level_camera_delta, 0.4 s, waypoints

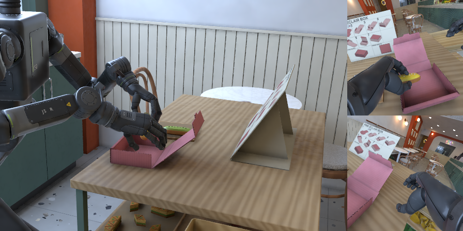R -54 453 1096, 33 88 33, 94 -32 -8, 60, tips 15 9 124, 21 84 125, 4 84 125, -13 85 122, -27 87 109. L -81 479 1350, 2 89 -46, -98 10 16, 22, tips 17 -29 124, 21 -62 124, 4 -70 126, -12 -68 121, -27 -64 109. Base. Camera 1443, 1 32 95, 100 -4 0

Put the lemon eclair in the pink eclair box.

R500500499500500500501t500500500i500500500m500500500r500500500l500500500 L478518451499509501485t498489497i500502499m501508498r500502500l500499500 B500500500
